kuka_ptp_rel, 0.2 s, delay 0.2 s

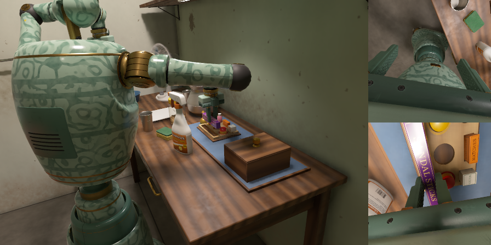R joints 67 74 -71 111 107 -98 28, 429 -384 97, 0 0 -100, 63 -78 0, 21. L joints 149 28 -103 119 163 -97 112, 341 79 389, 0 0 -100, 0 -100 0, 110. Torso joints 271. Base. Camera -656 -639 560, 86 32 -39, 31 -95 -9

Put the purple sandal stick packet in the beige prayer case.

R: PTP_REL {A1 -0.93, A2 -0.60, A3 -0.25, A4 -0.72, A5 -1.35, A6 1.20, A7 -0.51}
R: GRIP(18.6)
